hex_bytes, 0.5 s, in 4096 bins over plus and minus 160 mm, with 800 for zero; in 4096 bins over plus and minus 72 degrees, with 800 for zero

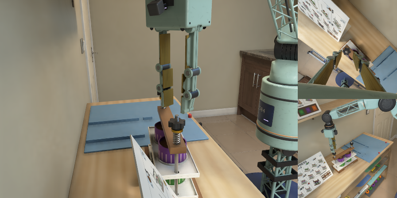R 61 186 546, 0 100 0, -67 0 74, 50. Camera 486, -1 32 95, 100 3 0

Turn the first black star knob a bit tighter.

648A237A17F97FA5FAB78
